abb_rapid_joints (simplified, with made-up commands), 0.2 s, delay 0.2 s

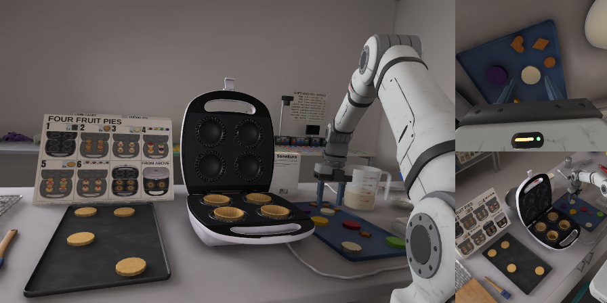R joints 29 48 75 1 57 -13, 633 -315 47, 1 1 -100, -28 -96 -1, 56. Torso joints 531. Base. Camera -102 352 327, 92 -37 -15, -36 -93 7
MoveAbsJ [29.1,47.9,75.1,0.9,56.8,-13.2], v10, fine, tool0;
g_MoveTo 55.8;
Set_torso [530.6];
Set_base [0.0,0.0,0.0];

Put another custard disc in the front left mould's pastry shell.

MoveAbsJ [28.8,49.5,75.1,0.4,55.4,-12.7], v80, fine, tool0;
Set_base [0.2,0.0,0.0];
